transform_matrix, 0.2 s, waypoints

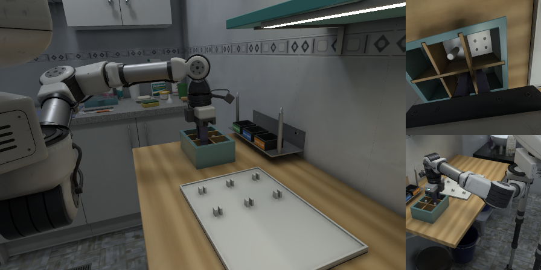R 669 -12 49, 0 -1 -100, -55 -83 1, 14. Camera 130 -430 317, 75 58 -33, 60 -80 -5
matrix: 0.833 -0.553 -0.001 0.669 -0.553 -0.833 -0.007 -0.012 0.004 0.007 -1.000 0.049; gripper: 0.014

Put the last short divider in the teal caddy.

matrix: 0.833 -0.553 -0.002 0.669 -0.553 -0.833 -0.007 -0.012 0.002 0.007 -1.000 0.054; gripper: 0.019
